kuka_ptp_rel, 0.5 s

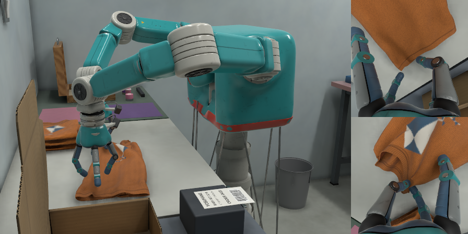R joints 105 20 -110 75 124 -63 60, 456 -26 46, -16 0 -99, 99 1 -16, 0, tips 0 -6 124, 76 0 122, 0 8 123, -75 0 122. L joints 91 62 -99 95 -80 68 -132, 498 290 72, 0 0 -100, -100 0 0, 40, tips 0 27 123, 96 0 108, 0 -27 123, -94 0 110. Torso joints 386. Base. Camera 522 1218 484, -23 -93 -28, -97 24 0

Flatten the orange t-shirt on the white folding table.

R: PTP_REL {A1 -0.01, A2 0.04, A3 -0.01, A4 0.05, A5 -0.02, A6 0.04, A7 0.00}
R: GRIP(0.1)
L: PTP_REL {A1 -0.86, A2 -0.73, A3 -0.43, A4 1.21, A5 -0.70, A6 -0.42, A7 1.66}
L: GRIP(23.6)
L: SET_thumb({thumb_x 0.0, thumb_y -6.2, thumb_z -2.0})
L: SET_index({index_x -1.1, index_y 0.0, index_z 0.1})
L: SET_middle({middle_x 0.0, middle_y 7.3, middle_z -2.4})
L: SET_ring({ring_x 2.0, ring_y 0.0, ring_z 1.5})
